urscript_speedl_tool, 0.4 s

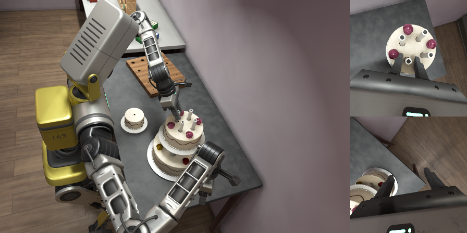R 213 793 385, 14 99 -3, -26 0 -97, 80. L 123 773 702, 46 88 -9, -19 0 -98, 29. Base. Camera 1062, 11 74 66, 99 -14 0

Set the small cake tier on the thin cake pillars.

speedl(in_tool([0.000, 0.000, 0.000, 0.00, 0.00, 0.00]), a=5) # right
rq_move(71) # right
speedl(in_tool([0.032, -0.023, -0.094, 0.02, -0.06, -0.20]), a=5) # left
rq_move(187) # left
set_base([0.000, 0.000, 0.000])
